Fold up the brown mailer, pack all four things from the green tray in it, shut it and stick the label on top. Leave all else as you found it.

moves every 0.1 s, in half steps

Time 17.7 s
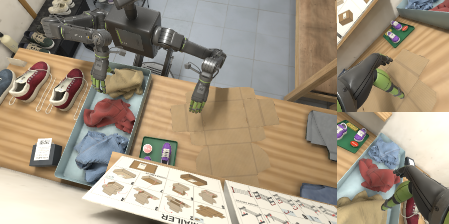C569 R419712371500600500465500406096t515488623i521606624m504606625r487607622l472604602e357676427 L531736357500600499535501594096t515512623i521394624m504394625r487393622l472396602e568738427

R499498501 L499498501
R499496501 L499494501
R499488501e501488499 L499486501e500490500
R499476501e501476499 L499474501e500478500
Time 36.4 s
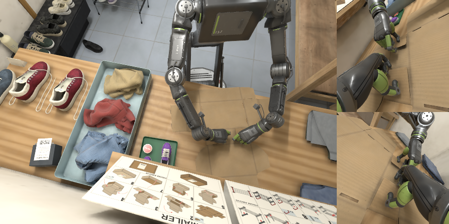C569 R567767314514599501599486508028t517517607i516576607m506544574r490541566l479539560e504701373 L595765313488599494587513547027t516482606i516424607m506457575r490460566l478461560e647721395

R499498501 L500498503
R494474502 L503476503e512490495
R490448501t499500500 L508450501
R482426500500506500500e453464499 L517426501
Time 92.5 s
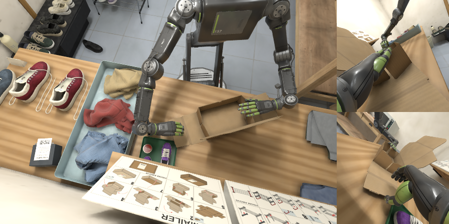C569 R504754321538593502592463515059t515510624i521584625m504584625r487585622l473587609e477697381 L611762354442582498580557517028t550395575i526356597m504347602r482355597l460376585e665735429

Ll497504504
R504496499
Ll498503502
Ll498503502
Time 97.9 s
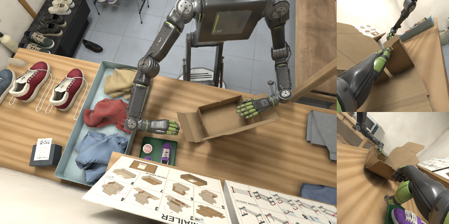C569 R501748321555584498584446502059t515510624i521584625m504584625r487585622l473587609e472700385 L607763354443582489576557533027t547394574i526356597m504347602r482355597l459379586e663738437

R561494515505488482500
R563488517505488485500e506512500 Ll499503504
R564490518504488486500 Ll499503504
R563490517502488490500 Lt504504504
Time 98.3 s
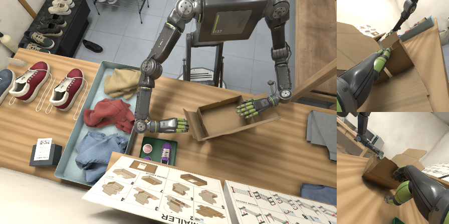C569 R512746324563577505577437507059t515510624i521584625m504584625r487585622l473587609e475703385 L607763354443582489576557533027t547394574i526356597m504347602r482355597l460378586e663738437

R566488514502488493500 Ll499503503
R566486514502488496500 Lt505504504
R563486514500488500500 Lt505503504l499502502
R557488513500488500500 Lt506504503l498502503
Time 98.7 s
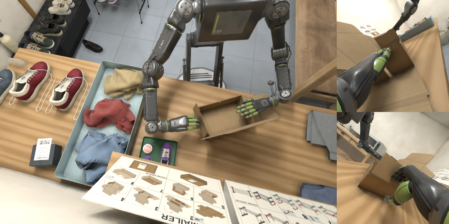C569 R528743328566574513573433514059t515510624i521583625m504584625r487585622l473587609e477706386 L607763354443582489575557533027t546394575i526356597m504347602r482355597l461378586e663738437

R547496511500490500500 Lt505503503
R542504511500494500500i500502500e507502496 Ll498503504
R536512511 Ll498505505
R531520508 Ll497506506
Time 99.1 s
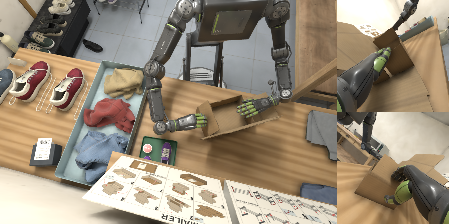C569 R537744331565574516572433517059t515510624i521585625m504584625r487585622l473587609e478707385 L607762354443582488576557532027t548394575i526356597m504347602r482355597l461376584e663738437

R529524509i501500501 Lt505503503l497505505
R528522507 Ll497503503
R525516507m500501501 Lt505504503
R517510507i500499500 Lt506504503
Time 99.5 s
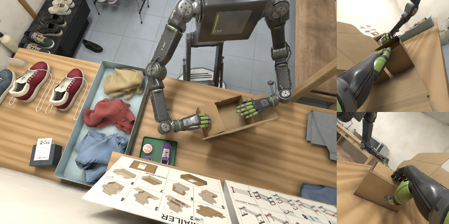C569 R542748332566574516572432517059t515510624i522585626m504584624r487585622l473587609e480709386 L607763354443582489576557533027t548394574i526356597m504347602r482355597l460377585e663738437

Rm500501501
R501504501i499499499
Rm500500501 Lt506504503
Rt500505500i500501500r500491500l500491500 L500518506
Rr500490500l500490500 L500510506t505503503
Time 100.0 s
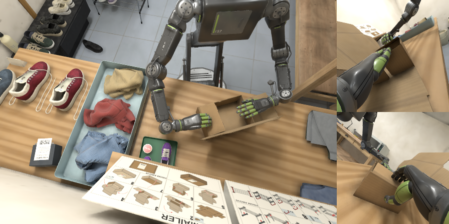C569 R543748332566574516572433517060t515510624i521585625m504586625r487583622l473585610e480710386 L607762354443582489576557533028t548394574i526356597m504347602r482355597l460377585e663738437

R504504499500498506500t500505500r500495500l500497500 L498502507
R510506499498498513500t500504500l500498500 L498498507t504503503
R517508501494498521500t499504500m500500499 L498498504t502502502
R521510503492498531500t499504500 Lt501501501l501501502
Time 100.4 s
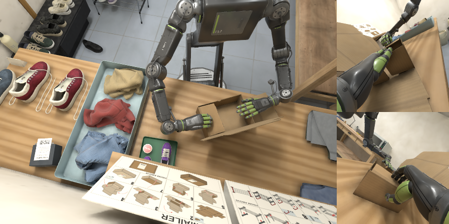C569 R545749332560579515577439519054t515516624i521585626m504585626r487579622l473578610e480708385 L607761354444582491576556534030t552396576i526356597m504347602r482355597l458379587e664737437

R521512503491498538500t500501500i500499500m500499500r500501500l500504500 Lt500500501
R515516502492500539500t501506499i500495500m500497500r500499500l499504500 L501502504
R510518502491500538500 Lt498499500l501505504
R507522502491500538500m500497500l500499500e497474487 Lt498499499l502501501
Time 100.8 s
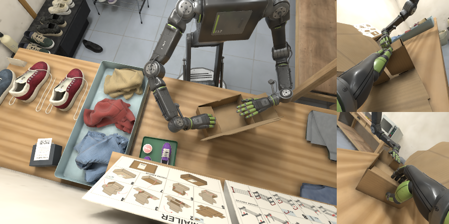C569 R547753332536593509590463524047t515520624i521582625m504583625r487579622l472581610e478704384 L607761354444582490576556533029t553396576i526356597m504347602r482355597l459380588e664737437

R505526503491500538500t500505500i500497500m500497500r500498500l500498500e499476487 L500502503
R505530503491500538500m500497500l500497500e505478485 L500496503
R505530503491500535500i500497500m500497500r500497500 L501486504l501499499
R505528503492500531500t500505500i500497500m500497500l500498500 L500466503t501500500l501499498
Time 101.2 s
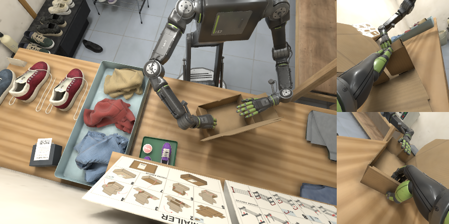C569 R547759331509600503596491526042t515523624i521580625m504580625r487578622l472579610e479699381 L607760355444583491576555534029t551395575i526356597m504347602r482355597l461379588e665737437

R504524504494500524500t500506499i500496500m500497500l500498500 L511446504499498499500t504500499l500498498
R503512503t500508499i500496500m500497500r500497499l500497500 L539434508497498497500
Rt500510498i500496500m500497500 L569432514496498496500l499499499
R500500503500500500500t500511498i500496500m500497500r500497500l500498500 L587442517495496494500t501501500
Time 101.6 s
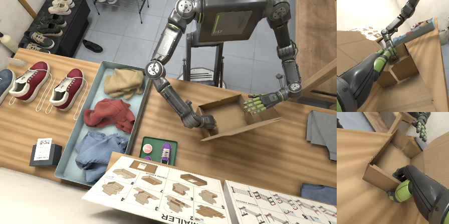C569 R547762332498600500597502526036t515525624i521576626m504577625r487575621l472576610e480698380 L615747356446584489577554534029t555396574i526356597m504347602r482355597l461377585e672733439

Rt500509498i500496499m500497499r500499500l500498500 L595456520493496493500
Rt500504499i500497499m500497499l500497500 L599464522493496493500
Rt499500500i500499499 L595468520493496493500
Rt500498501i500499500m500499500 L584474516495496494500
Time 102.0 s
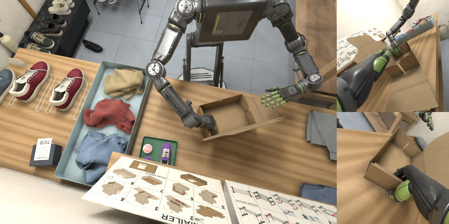C569 R547762332498600500597502526031t515528623i521575625m504575625r487575621l473573610e480698380 L636739360452586483579551534030t556397574i526356597m504347602r482355597l460377585e681726446

Ri500500501 L562482512496498496500
Rt500499500 L531490508t500499500
Rt500499500i500501500
hold
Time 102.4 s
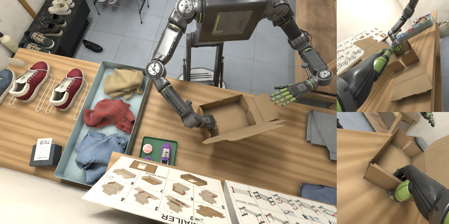C569 R547762332498600500597502526034t515526624i521575626m504575625r487575621l473573610e480698380 L645737361453586481579551534030t556396574i526356597m504347602r482355597l460377585e684723448

hold
Rt500499500r500501500
hold
R496500504
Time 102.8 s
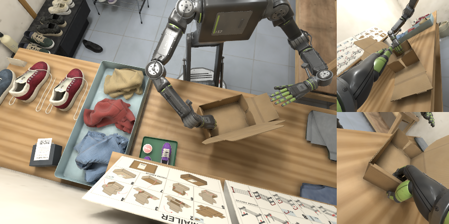C569 R547762332498600500597502526036t515525624i521576625m504575625r487575621l473573610e480698380 L645737361453586481579550534029t556396574i526356597m504347602r482355597l460377585e684723448

L497496503
R496500504
hold
hold
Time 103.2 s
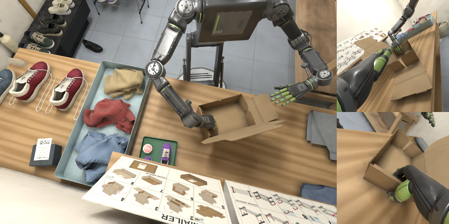C569 R547762332498600500597502526036t515524624i521576625m504575625r487576621l473573610e480698380 L645737361453586481579550534029t556396574i526356597m504347602r482355597l460377585e684723448

hold
Lt504503501i500502502
Lt519521513i498511511m500507507r501503503l500501501
Lt520550531i496522519m500518515r502511511l502504505
Lt497577545i495530522m500535520r504523518l506509510
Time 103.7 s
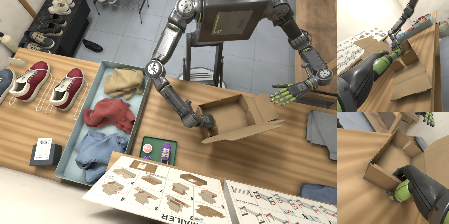C569 R547762332498600500597502526036t515524624i521576625m504575625r487576621l473573610e480698380 L645737361453586481579550534047t576428595i524372612m504360614r484362605l461379588e684723448

Lt453590537i497522514m500537515r504529518l510514514
Lt446569520i499514507m500526508r503518510l508511510
Lt457540503i499509504m500513502r502515506
Lt480517497r501509503l502503503
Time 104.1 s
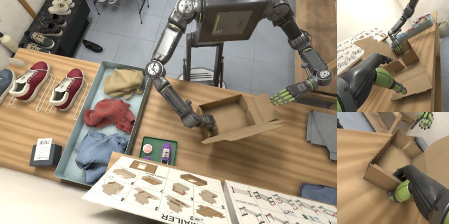C569 R547762332498600500597502526036t515524624i521576625m504575625r487576621l473573610e480698380 L645737361453586481579550534096t521508625i521394624m504393625r488389620l470393601e684723448

Lt491503499i500502501m500503500r500508503l502504503
Rt501508499i500496500m500498500 L499500501499500499500t496487500i500512501m500513500r500515501l502510506
R497500503t502518495i499490498m500495499r500498500 L499506501500500497500
R496502501500502503500t503528491i499485497m500492499r500497500 L499512501t499488500i500512500m500512500r500511500l501508504
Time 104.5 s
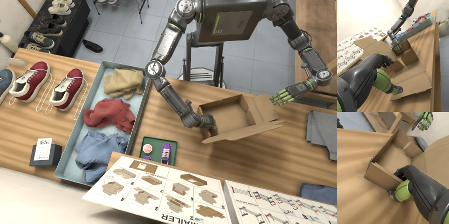C569 R546763332498600500597502526027t515531623i521573625m504573625r487575621l473573610e480698380 L645738361454587481580550534077t515498624i521406626m504405625r488405622l472403606e684723448

R496500501t503526491i499486497m500491498r500497500 L500514500502500496500i500510500m500512500r500512500l500507503
R496498501499500501500i500485497m500490498r500497500l500498500 L501516501t500494500i500505500m500505500r500505500l500508503
R496500501499500501500t502522491i500484496m500489497r500496500 L501514501502500496500i500504500m500505500r500505500
R496500501t502523491i500484496l500497500 L499516501502500496500t500496500i500501500m499500500r500503500l500505501
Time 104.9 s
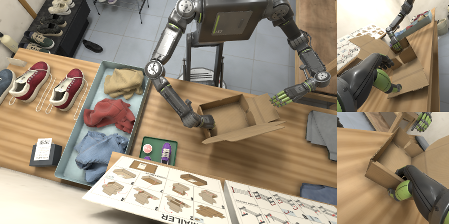C569 R546763332497600500597503525021t515534623i521570625m504571625r487572621l473571610e479698380 L645742361456588482581547534064t515492624i521413626m504413625r488412622l472411609e684723448

R494502502500500503500r500496499 L500514500t500489500i500506500m500503500
Rl500498500 L500516500500500497500t500496500i500502500m500501500
R496502501500500503500t502522491i499486496m501491498r500497500l500498500 L500516500502502496500t500491500i500505500m500504500
R496502501 L500516500502502496500t500505500i500499500m500501500
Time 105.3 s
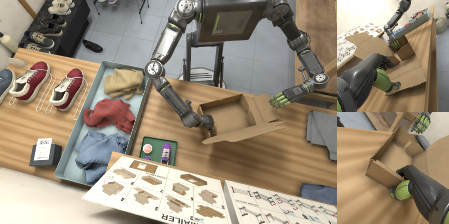C569 R545763332495600500597505525015t515537622i521567624m504568624r487568621l473568610e479698380 L646746361459589483583545534052t515484624i521418626m504416625r488415622l472414609e683724447

R494502502498502504500 L500514500502500496500t500506500
R494504502i500487497m500492498r500497499l500499500 L500516500502500496500
R493504501 L500516500502500496500
R493504501 L500514500i500499500
